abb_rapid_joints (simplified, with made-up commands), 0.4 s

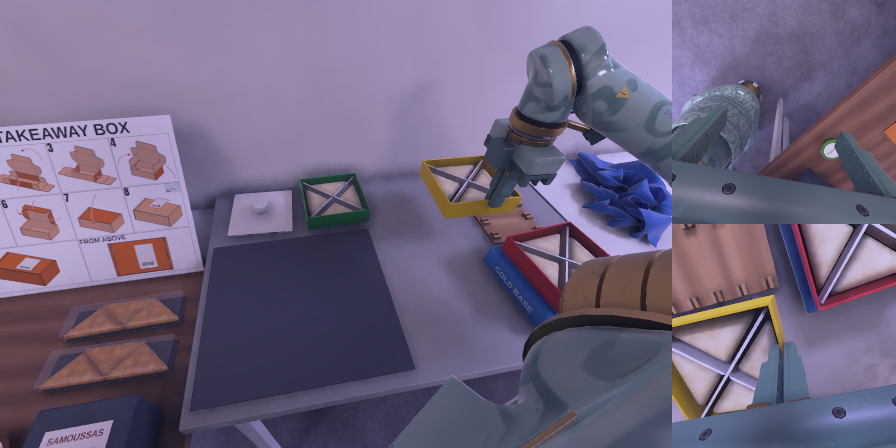R joints 138 114 -109 124 -147 138 80, 300 -514 131, 3 -1 -100, -85 52 -3, 2. L joints 127 108 -97 138 148 -136 -8, 285 429 155, -1 0 -100, 100 0 -1, 110. Torso joints 234. Base. Head -40 46. Camera 174 -52 470, 54 -45 -71, -64 -77 0
T_ROB_R: MoveAbsJ [138.3,114.1,-108.7,124.0,-147.2,138.0,80.1], v10, fine, tool0;
T_ROB_R: g_MoveTo 2.4;
T_ROB_L: MoveAbsJ [127.2,108.3,-97.4,137.7,148.2,-135.6,-8.3], v10, fine, tool0;
T_ROB_L: g_MoveTo 110.0;
Set_torso [234.3];
Set_base [0.0,0.0,0.0];
Set_head [-39.9,45.6];

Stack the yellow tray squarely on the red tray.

T_ROB_R: MoveAbsJ [127.9,121.7,-96.0,128.7,-144.9,139.6,73.1], v150, fine, tool0;
T_ROB_R: g_MoveTo 0.4;
T_ROB_L: MoveAbsJ [127.1,108.3,-97.2,137.7,148.4,-135.7,-8.3], v10, fine, tool0;
Set_base [0.0,0.1,0.0];
Set_head [-39.7,45.6];
